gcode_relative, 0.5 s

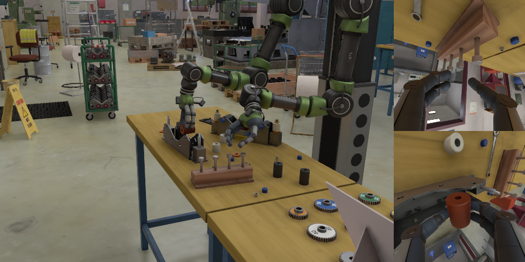R 631 -74 111, 17 53 -83, -8 85 52, 32, tips 0 -24 145, 12 25 146, -12 25 146. L 558 238 136, 73 38 -56, -47 88 -1, 31, tips 0 25 145, 12 -23 146, -12 -23 146. Base. Camera 1155 1409 595, -34 -89 -30, -93 36 0

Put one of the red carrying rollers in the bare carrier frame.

T1 G91 G1 X-0.1 Y0.2 Z-5.7 A-0.4 B-0.3 C0.3 S17.6
T1 M100 (thumb) 0.0 -1.1 0.1
T2 G91 G1 X0.4 Y0.8 Z0.3 A0.0 B0.0 C0.0 S31.2
